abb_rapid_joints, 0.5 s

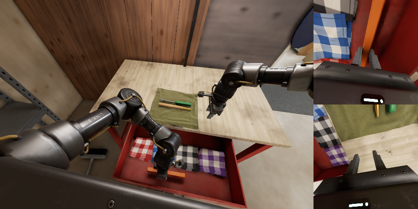R joints 96 23 -117 91 -63 1 67, 571 -208 898, 8 0 -100, 100 1 8, 40. L joints 67 -7 -122 104 -66 -26 112, 261 10 718, -7 0 -100, -100 -2 7, 21. Torso joints 767. Base. Camera 126 14 1457, 63 12 -77, 18 -98 0
T_ROB_R: MoveAbsJ [96.5,23.4,-117.5,91.0,-63.4,0.9,67.1], vmax, fine, tool0;
T_ROB_R: g_MoveTo 40.3;
T_ROB_L: MoveAbsJ [66.6,-6.8,-122.3,103.9,-65.6,-25.8,112.0], vmax, fine, tool0;
T_ROB_L: g_MoveTo 21.0;
Set_torso [766.5];
Set_base [0.0,0.0,0.0];

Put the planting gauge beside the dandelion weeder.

T_ROB_L: MoveAbsJ [67.4,-6.7,-121.6,104.7,-66.3,-25.3,112.6], vmax, fine, tool0;
T_ROB_L: g_MoveTo 0.3;
Set_base [0.1,0.0,0.0];
